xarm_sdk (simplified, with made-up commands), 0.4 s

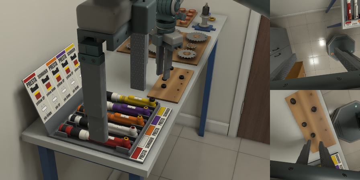R 504 -176 926, 0 0 -100, -85 52 0, 27. L 360 500 1252, 0 0 -100, 0 -100 0, 128. Base. Camera 180 886 1542, 32 -79 -53, -92 -38 1
right.set_servo_cartesian([503.5, -175.9, 926.0, 179.9, 0.1, -121.5])
right.set_gripper_position(180)
left.set_servo_cartesian([359.8, 499.7, 1252.3, 179.9, 0.1, 0.0])
left.set_gripper_position(850)
base.move(0.0, 0.0, 0.0)

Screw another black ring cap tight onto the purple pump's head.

right.set_servo_cartesian([504.3, -195.2, 897.1, 179.8, 0.1, -101.6])
left.set_servo_cartesian([359.9, 499.7, 1252.2, 180.0, 0.1, 0.0])
base.move(0.0, 0.1, 0.0)
